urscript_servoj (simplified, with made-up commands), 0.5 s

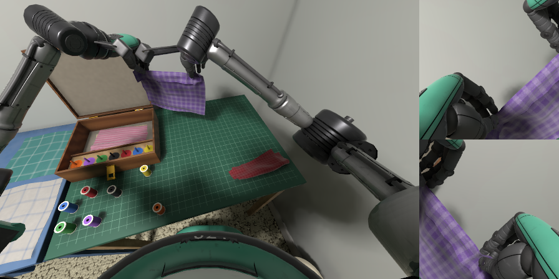R joints 68 11 -56 101 16 -87 46, 563 58 325, 38 1 -92, 89 25 37, 0, tips 15 39 125, 21 52 126, 4 50 125, -12 47 122, -28 49 109. L joints 49 51 -26 114 46 -70 20, 575 216 328, 38 -2 -93, -88 29 -37, 0, tips 16 -43 123, 21 -57 125, 5 -55 124, -13 -51 122, -28 -53 109. Torso joints 301. Base. Head 0 48. Camera 110 -5 549, 61 0 -79, 0 -100 0
right: servoj([1.1912, 0.1931, -0.9772, 1.7633, 0.2723, -1.5250, 0.7947])
right: rq_move(255)
right: set_thumb([0.015, 0.039, 0.125])
right: set_index([0.021, 0.052, 0.126])
right: set_middle([0.004, 0.050, 0.125])
right: set_ring([-0.012, 0.047, 0.122])
right: set_little([-0.028, 0.049, 0.109])
left: servoj([0.8474, 0.8835, -0.4544, 1.9912, 0.7992, -1.2140, 0.3539])
left: rq_move(255)
left: set_thumb([0.016, -0.043, 0.123])
left: set_index([0.021, -0.057, 0.125])
left: set_middle([0.005, -0.055, 0.124])
left: set_ring([-0.013, -0.051, 0.122])
left: set_little([-0.028, -0.053, 0.109])
set_torso([0.301])
set_base([0.000, 0.000, 0.0000])
set_head([-0.0003, 0.8397])

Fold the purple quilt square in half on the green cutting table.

right: servoj([1.1909, 0.1947, -0.9772, 1.7679, 0.2718, -1.5282, 0.7948])
right: set_thumb([0.016, 0.049, 0.122])
right: set_index([0.020, 0.045, 0.123])
right: set_middle([0.004, 0.049, 0.125])
right: set_ring([-0.012, 0.046, 0.122])
left: servoj([0.8461, 0.8850, -0.4525, 1.9943, 0.7997, -1.2142, 0.3551])
left: set_thumb([0.016, -0.046, 0.122])
left: set_index([0.020, -0.054, 0.124])
set_base([-0.016, 0.056, 0.2424])
